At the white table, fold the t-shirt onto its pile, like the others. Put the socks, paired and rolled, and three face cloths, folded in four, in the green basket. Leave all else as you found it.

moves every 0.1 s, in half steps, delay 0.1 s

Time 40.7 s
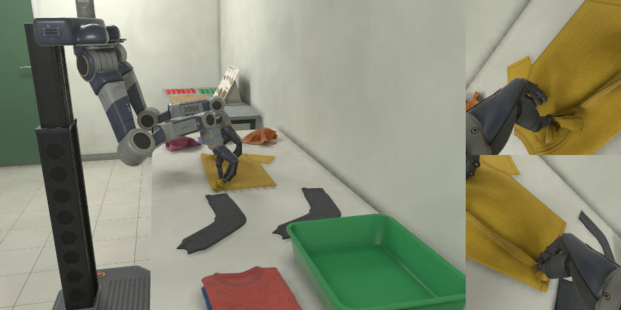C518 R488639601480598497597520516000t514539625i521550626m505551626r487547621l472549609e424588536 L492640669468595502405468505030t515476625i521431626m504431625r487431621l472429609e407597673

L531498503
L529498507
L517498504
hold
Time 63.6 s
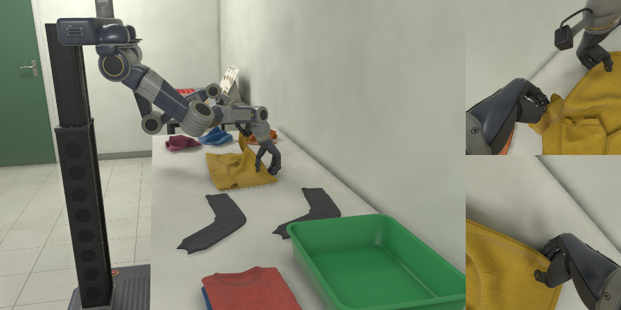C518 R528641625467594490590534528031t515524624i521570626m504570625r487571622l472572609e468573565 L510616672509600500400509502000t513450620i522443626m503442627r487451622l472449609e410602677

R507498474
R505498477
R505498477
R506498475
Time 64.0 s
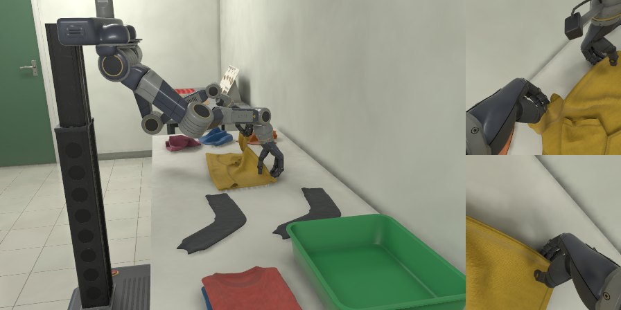C518 R530641620467594490590534528031t515524624i521570626m504570625r487571622l472572609e467574562 L510616672509600500400509502000t513450620i522443626m503442627r487451622l472449609e410602677

R508498477
R507498478e504492490
R503496488
hold
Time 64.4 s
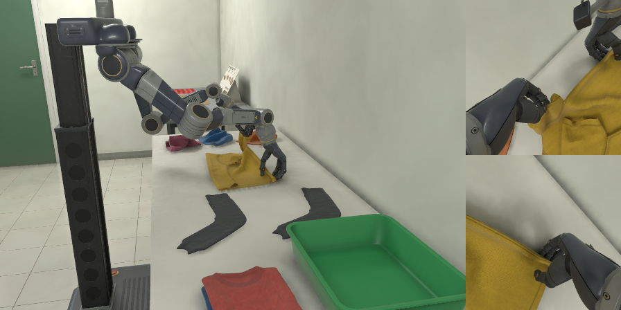C518 R532641615467594490590534528031t515524624i521570626m504570625r487571622l472572609e467573559 L510616672509600500400509502000t513450620i522443626m503442627r487451622l472449609e410602677

R497498501
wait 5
R497500501t500502500i500497499m500499500r500498500l500498500
Rt500505500i500493499m500495500r500494500l500495500
R500502500t500505500i500494500l500495500
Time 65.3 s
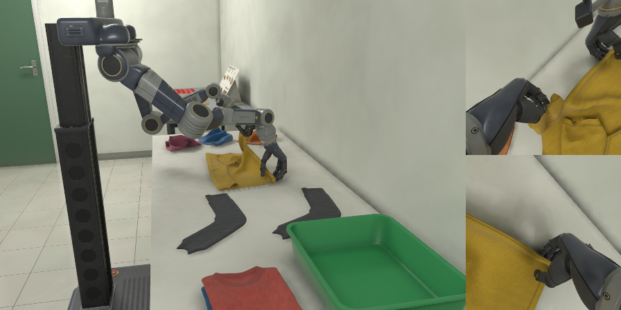C518 R532641614467594490590534528030t515524624i521569626m504570625r487570622l472572609e467573559 L510616672509600500400509502000t513450620i522443626m503442627r487451622l472449609e410602677

Rt500504500m500495500r500494500l500495500
Rt500504500i500496500m500495500r500494500l500495500
R497500501t500504500i500495500m500495500r500494500l500495500
R498502499t500504500i500495500m500495500r500494500l500495500
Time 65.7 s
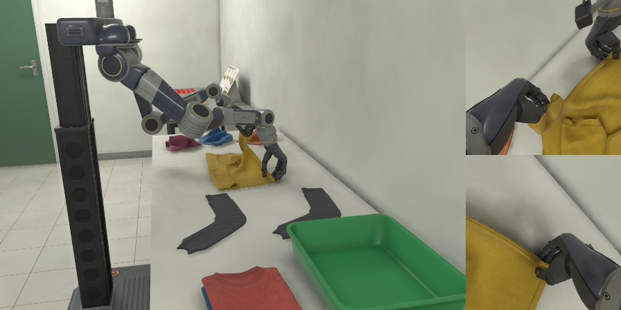C518 R532641614467594490590534528016t515530624i521561625m504563625r487562622l472564609e467573559 L510616672509600500400509502000t513450620i522443626m503442627r487451622l472449609e410602677

R498502499t500504500i500495500m500495500r500494500l500495500
Rt500504500i500494500m500495500r500494500l500495500
Rt500504500i500494500m500495500r500494500l500495500
Rt500504500i500494500m500495500r500494500l501495500
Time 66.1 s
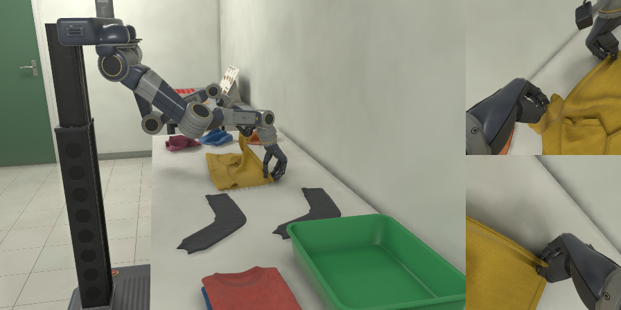C518 R532642614467594490590534528005t515535624i521555626m504556625r487554622l472558609e467573560 L510616672509600500400509502000t513450620i522443626m503442627r487451622l472449609e410602677

Rt500504500i500494499m500495500r500494499l501495500
Rt500505500i500494498m500495500l500495500
Rt500506500m500495500l500495500
Rt500504499i500497499m500499499
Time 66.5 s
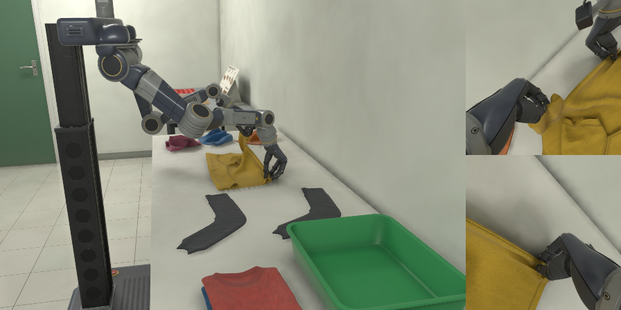C518 R532642614467594490590534528000t515536625i521551626m504551626r487548621l472552609e467573560 L510616672509600500400509502000t513450620i522443626m503442627r487451622l472449609e410602677

Rt502521492i499488495m500494496
Rt505536482i497480490m501490494
Rt507545473i496474486m501487493
Rt507543474i495475487
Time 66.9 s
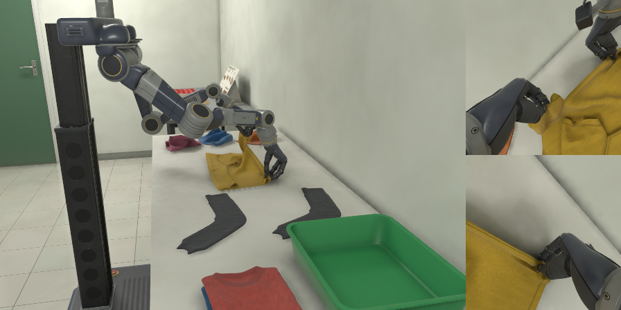C518 R532642614467594490590534528000t514539625i523549625m505551625r487547621l472549609e467573560 L510616672509600500400509502000t513450620i522443626m503442627r487451622l472449609e410602677

hold
R498496496501502498500
R494488484502504494500m500486493
R489482472501506491500t508543475
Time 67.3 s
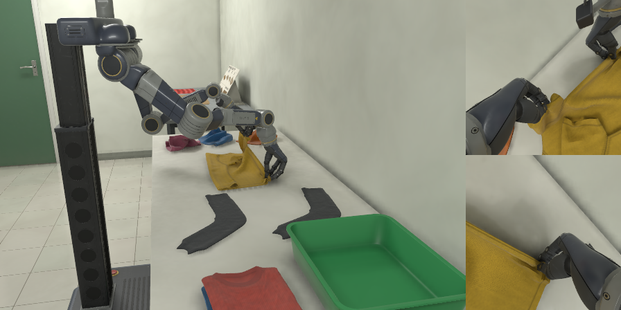C518 R532641613468594491590533527000t513539624i522549625m505551625r487547621l472549609e467573559 L510616672509600500400509502000t513450620i522443626m503442627r487451622l472449609e410602677

R487480468501506491500
R487480468501506491500
R484480473502506489500
R483478478503508488500
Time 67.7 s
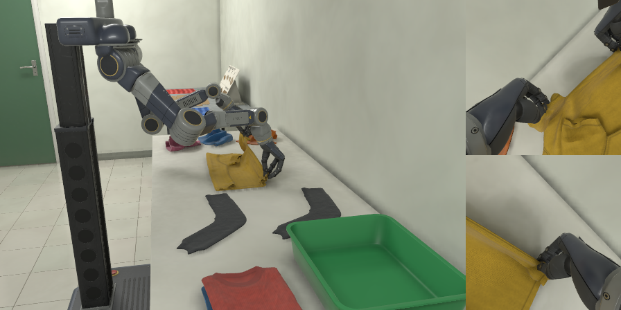C518 R530637607475597493594526523000t513540624i522549625m504551626r487547621l472549609e462576550 L510616672509600500400509502000t514450620i522443626m503442627r487451622l472449609e410602677

R483480478503508488500
R484482480502506489500
R490490489502502494500
hold
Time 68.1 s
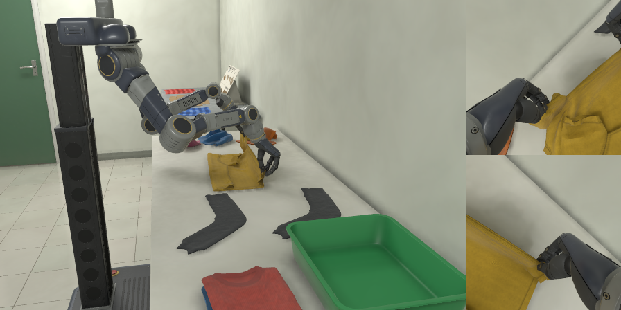C518 R527633603483599497597517519000t513540624i522549625m504551626r487547621l472549609e455580544 L510616672509600500400509502000t514450620i522443626m503442627r487451622l472449609e410602677

R498500499
hold
R496498500 L496498502500498500500
R491494499500502496500 L487500499501496498500
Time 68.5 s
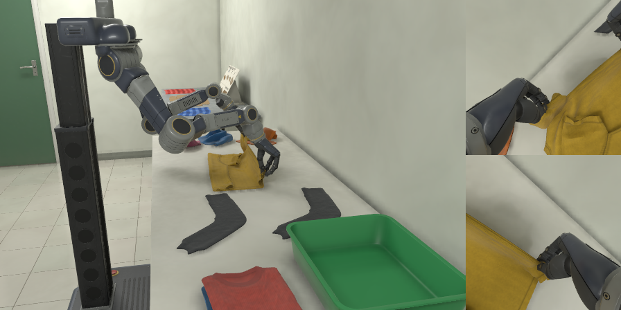C518 R527633603483599497597517519000t513540624i522549625m504551626r487547621l472549609e454580543 L510616672509600500400509501000t514450620i522443626m503442627r487451622l472449609e410602677

R484492495501502491500 L474502496500492496500
R478490493501500487500 L465504495502490494500
R475488494502500485500e467514481 L463506495503488492500
R470490495502502485500 L460512496503486492500
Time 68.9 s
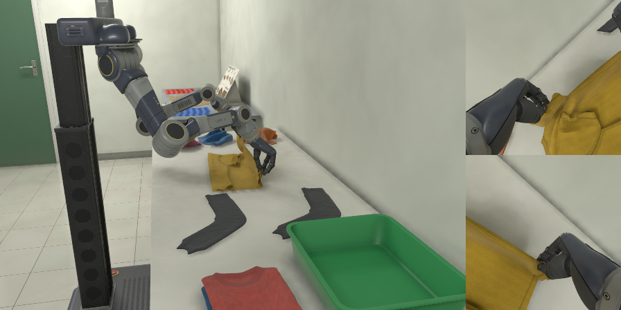C518 R525632602489599498598511519000t513540624i522549625m504551626r487547621l472549609e449583541 L506617671512599501401512496000t514450620i522443626m503442627r487451622l472449609e404603676

R468494494504502483500 L458516495502486494500
R467498496503502481500 L457520494501484491500
R465502495503502481500 L457522494501484491500
R465506495504500483500 L457526494503484492500
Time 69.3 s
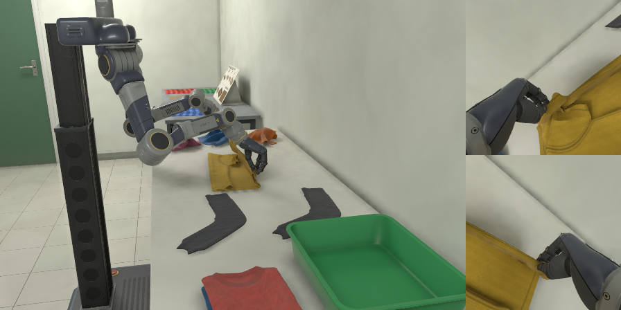C518 R518631601504600500598496517000t513540624i522549625m504551626r487547621l472549609e438589538 L496621670518598504403519484000t513450620i522443626m503442627r487451622l472449609e391605676

R465510495502500482500e431524501 L461528494503484492500
R470514495503502481500e431522504 L465532495501486491500
R473518497504502483500e435520506 L467534496501486491500
R478520498502502485500 L473532494503486492500
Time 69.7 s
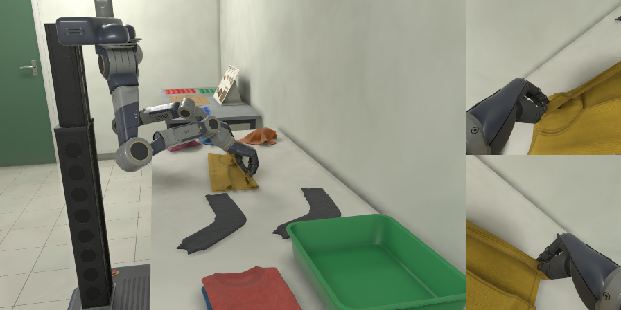C518 R511633600519598503597481516000t513540624i522549625m504551626r487547621l472549609e422595538 L488628669524597508407525473000t514450620i522443626m503442627r487451622l472449609e379604678

R482520498502500485500t508543475 L479530496502488494500
R487518499501500487500m501485492 L483528496500490496500
R491516499502502489500 L487524499500490496500
L493514500
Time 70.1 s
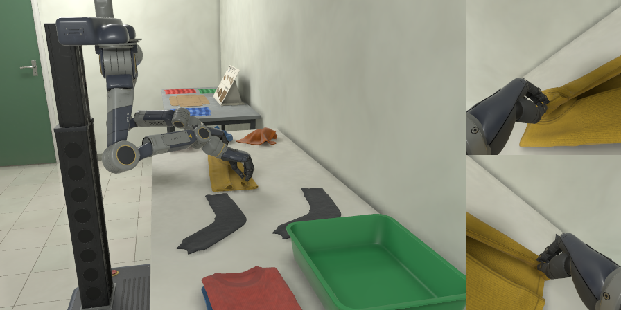C518 R508637600529596504594471515000t513540624i522549625m504551626r487547621l472549609e411597540 L484634668528595511411530465000t513450620i522443626m503442627r487451622l472449609e373603680

R496502500
hold
hold
hold
R504492500499500502500 L505484503501502503500
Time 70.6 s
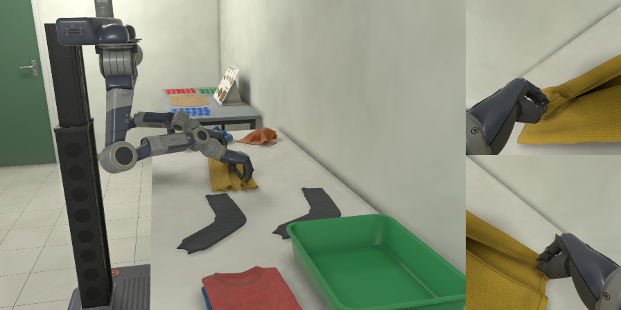C518 R508638600530595505594470515000t513540624i522549625m504551626r487547621l472549609e409597540 L484636668528595512412531464000t513450620i522443626m503442627r487451622l472449609e372603680

R509484501498500506500 L516470505498506506500
R515482502498500511500 L525464506496508510500
R518482502498498511500e530502512 L532460506498508511500
R521482501498498511500 L539456506497510512500
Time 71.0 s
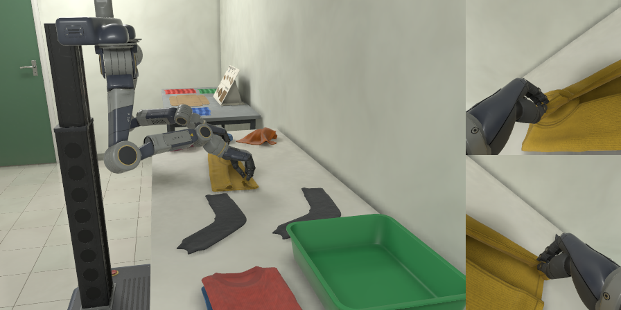C518 R510636600526597504595474515000t513540624i522549625m504551626r487547621l472549609e413597541 L487631669525596509409526467000t513450620i522443626m503442627r487451622l472449609e377604679

R525480502497500512500 L545456507497512512500
R528482504499500513500 L551460509497512512500
R528486504499500513500 L554466508496512514500
R530488505499500513500 L557472510496512514500
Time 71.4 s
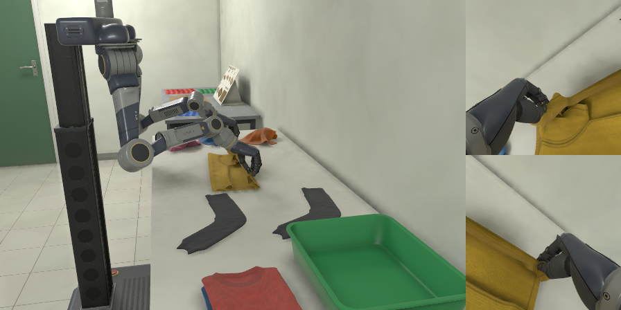C518 R515632600516599503597484516000t513540624i522549625m504551626r487547621l472549609e424596542 L497622670516599506405517474000t513450620i522443626m503442627r487451622l472449609e393605676

R530492505497500512500 L558480509497512512500
R527496503497500512500 L556488509498510511500
R524498503498500511500 L551494509498508511500
R522500502499500509500 L544500509496508510500
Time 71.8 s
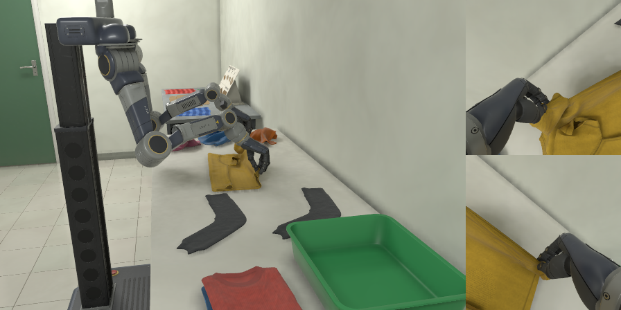C518 R522631601506600501599494516000t513540624i522549625m504551626r487547621l472549609e437591541 L510618671506600502402506483000t513450620i522443626m503442627r487451622l472449609e411601676

R517502504500500507500 L535502505497506508500
R508500503 L517502504
R500498500 L503500502500502500500
hold
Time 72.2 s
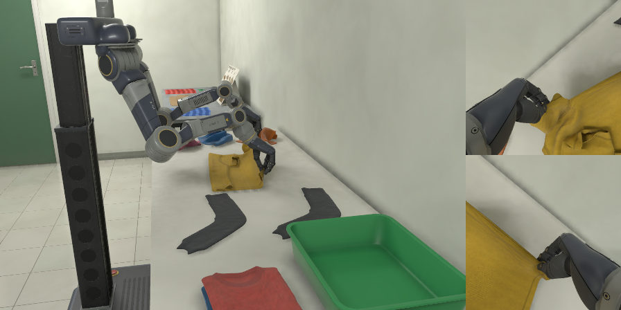C518 R526631602500600501599500516000t513540624i522549625m504551626r487547621l472549609e444588542 L518618672500600500401500487000t513450620i522443626m503442627r487451622l472449609e421598676

hold
hold
hold
R502504501 L508510498500504504500
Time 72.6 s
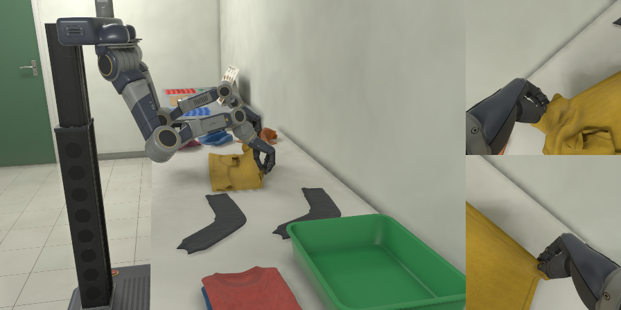C518 R526631602500600501599500516000t513540624i522549625m504551626r487547621l472549609e443588542 L518618672500600500401500488000t513450620i522443626m503442627r487451622l472449609e421598676

R504508500 L520520494499508509500
R507508500 L528522494499510509500
R506508502 L528524494499512509500
R503508502 L523524493499510509500
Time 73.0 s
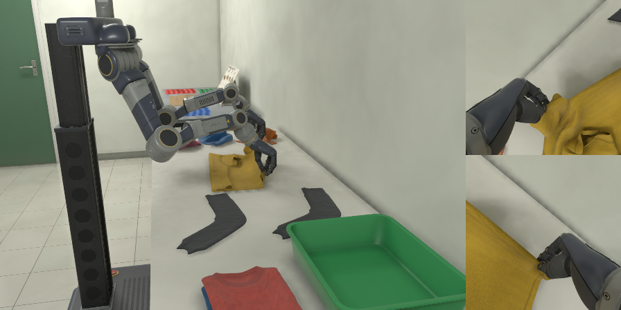C518 R527633602500600501599500516000t513540624i522549625m504551626r487547621l472549609e444588543 L523623671493600500400493494000t513450620i522443626m503442627r487451622l472449609e425595676

R503508502 L519524496500508507500
R502508501 L517526496500506504500
R502506501 L515524498500506504500
R502504501 L510514499
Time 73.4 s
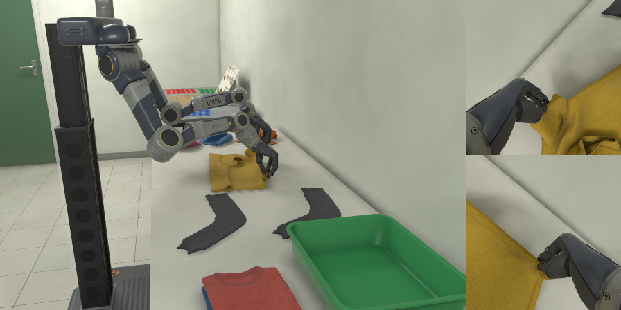C518 R528635602500600501599500516000t513540624i522549625m504551626r487547621l472549609e445588543 L527628670488599500401488499000t513450620i522443626m503442627r487451622l472449609e431592676

hold
hold
hold
hold
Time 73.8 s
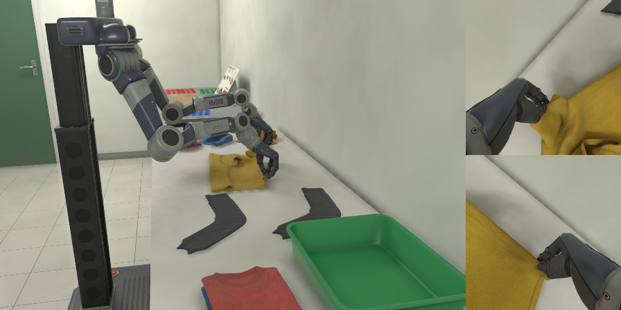C518 R529635602500600501599500516000t513540624i522549625m504551626r487547621l472549609e445588544 L528630670487599500401487501000t513450620i522443626m503442627r487451622l472449609e433590676

R493494500498500499500 L488492500499498497500
R487490499499500497500 L481486497500496496500
R482488498500500496500e487504491 L473482497502494494500
R481488497502500494500e484506492 L469480497501492491500
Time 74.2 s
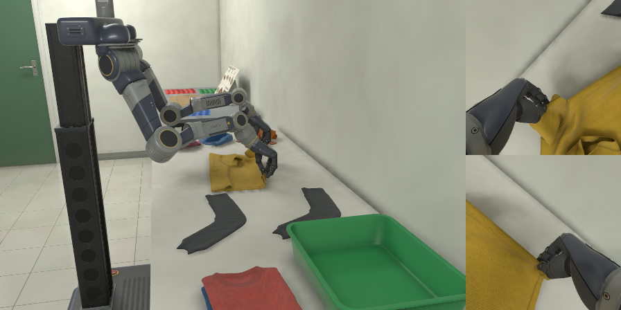C518 R527634602502600500599498516000t513540624i522549625m504551626r487547621l472549609e444588543 L526628670489599500401489499000t513450620i522443626m503442627r487451622l472449609e430592676

R478490498500502493500e479510496 L464482496502492489500
R477490499500502493500 L460484496502490489500
R475492498502500494500 L457488496502490489500
R473494497500500493500 L456492495502490489500
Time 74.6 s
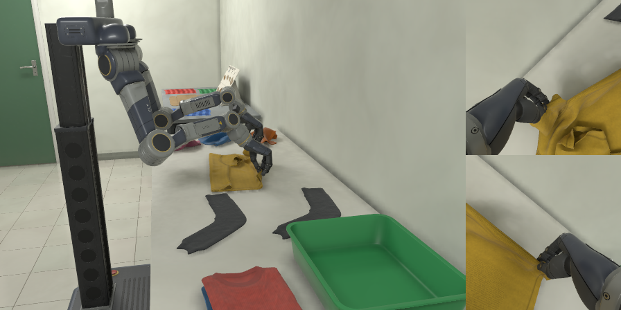C518 R523632602507600501599493515000t513540624i522549625m504551626r487547621l472549609e438590542 L518624669498600501400498491000t513450620i522443626m503442627r487451622l472449609e421597676

R472496496501502491500 L452496493502490489500
R470498495501502491500 L452500493502490489500
R469502497500502493500 L452506493501488487500
R471504498500500493500 L452510493501488487500
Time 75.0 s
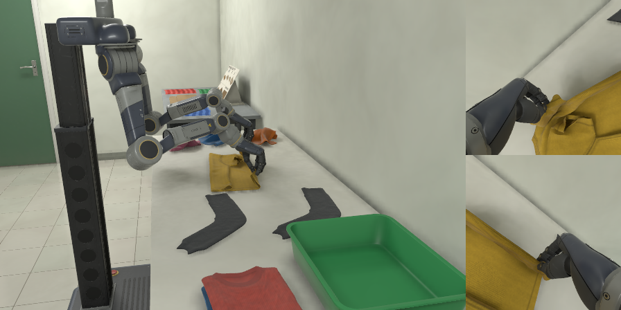C518 R517632601513599501598487514000t513540624i522549625m504551626r487547621l472549609e429595542 L509624667506600503402507484000t513450620i522443626m503442627r487451622l472449609e409602675

R472508496501500491500 L454516494502490489500
R473510497503502492500 L458520495502492489500
R478512498502502494500 L464524496502490489500
R481514500500502493500 L469528497502490489500
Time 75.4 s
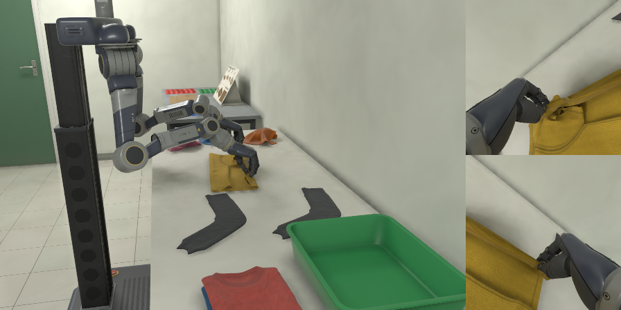C518 R512634600519598502597481513000t513540624i522549625m504551626r487547621l472549609e417599545 L499628666515599505404516476000t513450620i522443626m503442627r487451622l472449609e395605676

R484516499502500494500 L474530496502492489500
R487516499502500494500 L481528497501492491500
R491516499500502496500 L487526499502492494500
R493512500500500496500 L488522500502494494500
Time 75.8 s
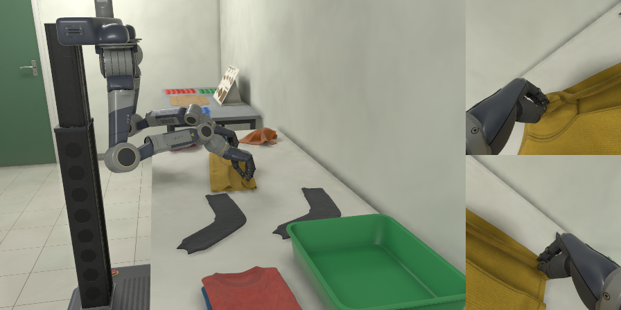C518 R509637600524597503596476513000t513540624i522549625m504551626r487547621l472549609e411599545 L495634665522597507408523470000t513449620i522443626m503442627r487451622l472449609e385605678

R496506500 L493512500
hold
hold
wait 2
R498504499500502512500 L494504510496496510500
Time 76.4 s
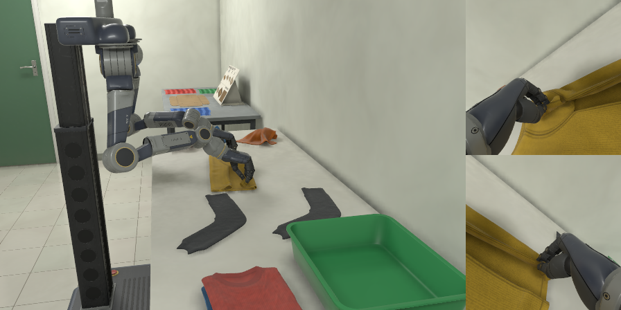C518 R509639600526597503596474513000t513540624i522549625m504551626r487547621l472549609e409599545 L494637665524597508409525468000t513449620i522443626m503442627r487451622l472449609e383605678

R498510499498502522500 L488508516493492519500
R496508502498500515500 L490506512494494513500
R497502501500500504500
hold
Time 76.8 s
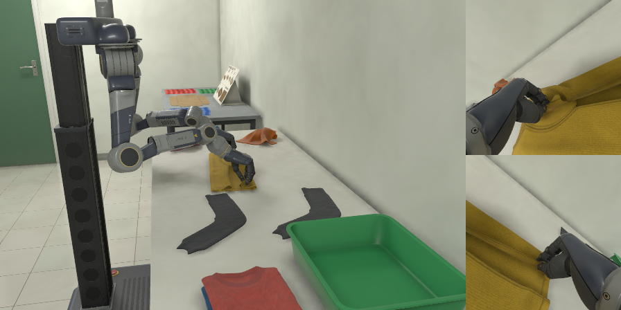C518 R508641600515599502598485512000t513540624i522549625m504551626r487547621l472549609e412600547 L492638668515599505408516464000t513449620i522443626m503442627r487451622l472449609e385605678

hold
R498498499498500506500 L500500500499500509500
R500500500498500515500t506534482i497482491m500490494r500503501l499503500 L500502500499500516500t506480488i497519491m501512493r500497500l500497501
R499502502497500519500t503512494i499499498m500503497r500512501l498511501 L499502502498500518500t503501499i498505497m501502497r500489500l499491501
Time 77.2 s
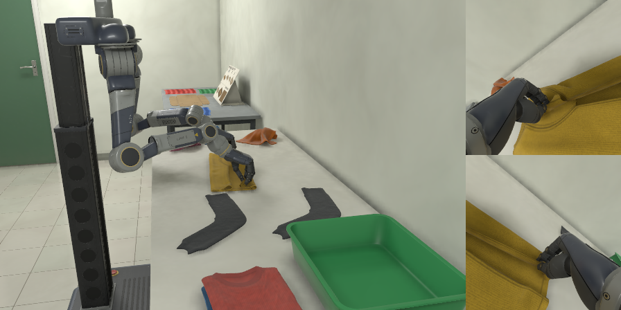C518 R508640600512599501599488512000t513541624i522549625m504551626r487547621l472549609e413600547 L492638667511599505407512464000t513449620i522443626m503442627r487451622l472449609e386605677

R496502500498500518500t502491500i499514501m500511499r500516500l499518501 L497500501498500518500t503520504i500493499m501493498r500486500l500487500
R494500498496500517500t502485501i499517500m501513500r501511500l500513500 L496498500498500518500t505525505i503491499m502493498l501485500
R494498498496500517500t502482501i499516499m501513500r500510500 L493498500496500517500t504525504i501490500m501492499r500491500l501491499
R492498502499500513500t501491500i500507499m500507500r500506500l501505499 L493498500496500514500t501510501i501495500m500496500l501495500
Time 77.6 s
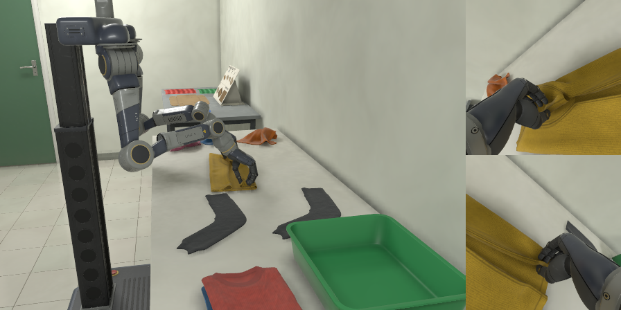C518 R507641599497600499599503512017t515531624i521564626m504563625r488562622l471565610e421598546 L491638667497600504407499464018t515469624i521436625m504435625r487437622l472433610e393605676

R488498500499500509500t500498500i500501500m500502500 L488500500498500511500t500502500m500499500
R481498497500500504500 L482498498t499498500i500501500l500499500
R474498496 L474498496
R471500498 L470500495
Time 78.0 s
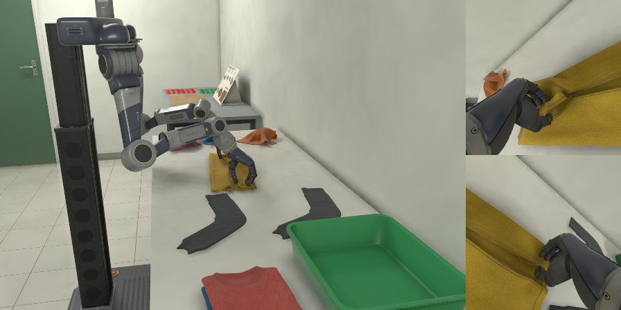C518 R504641599491600499599509512026t515526624i521567625m504567625r487568622l472569609e423598546 L488638667491600502407492464026t515474624i521433625m504433625r487432622l473431609e395605676

R471500498 L471500498t500499500
R472498496 L472498499
R472498496 L472498496
R472500496 L472500496
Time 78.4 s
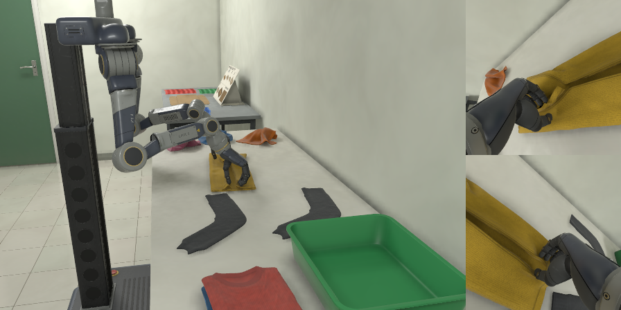C518 R498641598492600499599508512025t515527624i521567625m504567625r487568622l472570609e416600547 L482638666491600502407492464025t515473624i521434625m504433625r487432622l472431609e389605677

R471498498 L472498496
R471486498e481500497 L472488496
R472474496 L473474497
R473456497 L473456497
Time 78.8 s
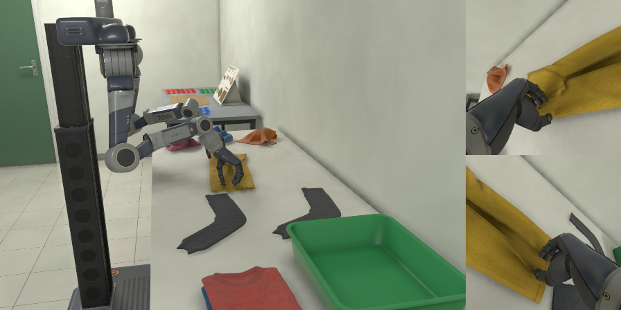C518 R492639598492600499599508512025t515527624i521567625m504567625r487568622l472570609e410600547 L476637666491600502407492464025t515473624i521434625m504433625r487432622l472431609e384605678

R478444498 L478444498
R487462499 L487462499
R494488498
R497498501
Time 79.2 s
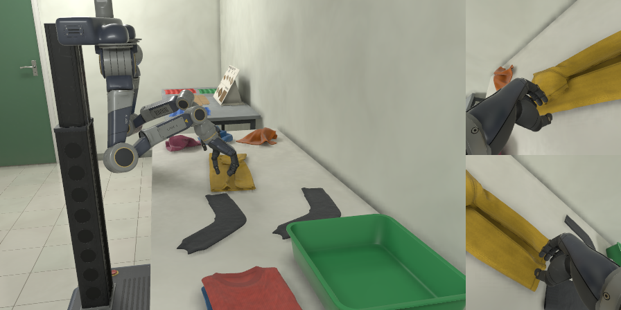C518 R488630597492600499599508512025t515527624i521567625m504567625r487568622l472570609e409599545 L472628665491600502407493464025t515473624i521434625m504433625r487432622l472431609e383605678

hold
hold
R503498499500492500500 L499498490500508500500t500501500i500499500
R507498500502484501500 L500496478500514500500
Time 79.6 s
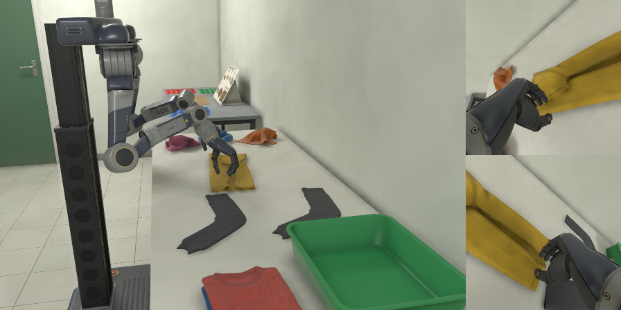C518 R488630597491600499599509513025t515527624i521567625m504567625r487568622l472570609e410599545 L472628665491600502407492465025t515473624i521434625m504433625r487432622l472431609e383605678

R511498498501480498500 L501496472498518499500
R511498498501476498500 L502496471498520499500
R511498498503474499500 L502496468498522499500
R513498499503472499500 L501498465498524499500
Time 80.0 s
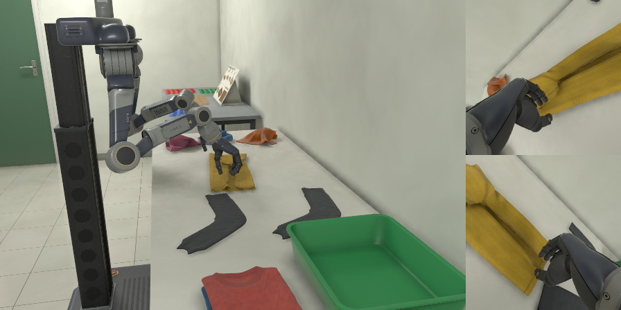C518 R491630597492600498595508530025t515527624i521567625m504567625r487568622l472570609e412598542 L473627659492600503403492479026t515474624i521433625m504433625r487432622l472431609e384605678

R514498497501470498500 L500498462498526499500
R517498496501468498500 L501496461498528499500
R517498496501466498500 L502496459498530499500
R517498496502466497500 L504496457498530499500
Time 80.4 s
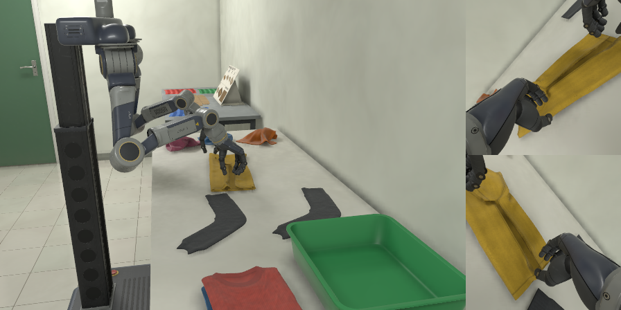C518 R494630596493600497587508549025t515527624i521567625m504567625r487568622l472570609e417594535 L474627651493600504400493497026t515474624i521433625m504433625r487432622l472431609e385605678

R518498497504464498500 L504498457498530499500
R518500497503464499500 L503498454498532499500
R518500497501464498500 L504498453498534499500
R517502499502462497500 L504500453497534501500
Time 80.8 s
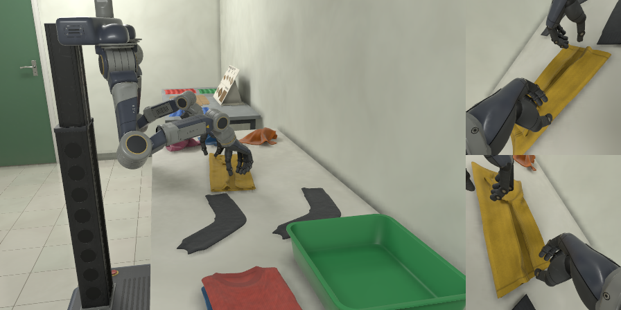C518 R499630595495600497570506571025t515527624i521567625m504567625r487568622l472570609e425588529 L475626641494600504402493521026t515474624i521433625m504433625r487432622l472431609e389605677

R517502496504462498500 L502500452496534500500
R517504496503464499500 L502500452497534498500
R515506498501464498500 L502498452498534499500
R514508497501464498500 L502500452498534499500
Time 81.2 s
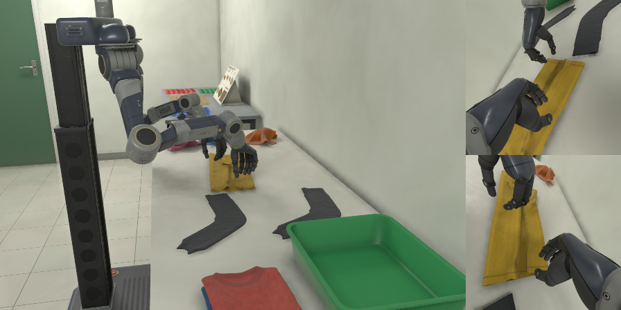C518 R504631594497600498544503590025t515527624i521567625m504567625r487568622l472570609e433583526 L476627629496600504413494549026t515474624i521433625m504433625r487432622l472431609e394605676

R514508497501466498500 L505502451497534498500
R513508499501466498500 L505502451497536498500
R508510498501468498500 L504502453498534499500
R507510500504472498500e528486508 L503504454498534499500
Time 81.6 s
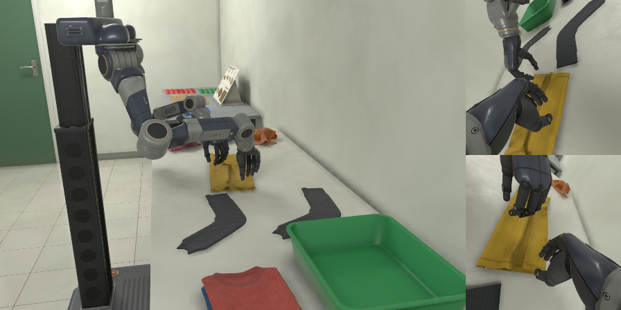C518 R507633594498600498519502598025t515527624i521567625m504567625r487568622l472570609e440580528 L478627617498600504429496571026t515474624i521433625m504433625r487432622l472431609e401604674

R506510499501474498500 L503504454496534500500
R504510498501474498500 L503504454496532500500
R502510501501478498500 L504506457498530499500
R502508501501482498500 L502508459498530499500
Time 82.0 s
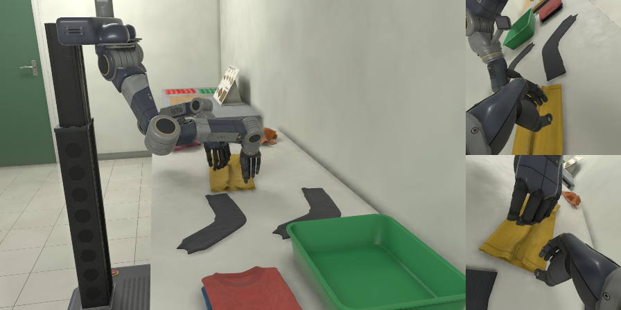C518 R509636593500600500499500600025t515527624i521567625m504567625r487568622l472570609e446577530 L479629607498600502450497586026t515474624i521433625m504433625r487432622l472431609e408602672

R500504500500490500500 L501508461498530499500
L502508463498528499500
L503510466498526499500
L502512468498524499500
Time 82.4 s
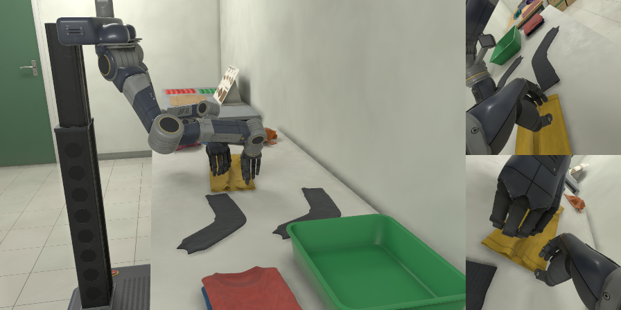C518 R509637593500600500493500600025t515527624i521567625m504567625r487568622l472570609e448577531 L480631598499600502470498595026t515474624i521433625m504433625r487432622l472431609e416599669

L501514472497522498500
L501516479497520498500
L500518486497518501500
L499518490497516501500
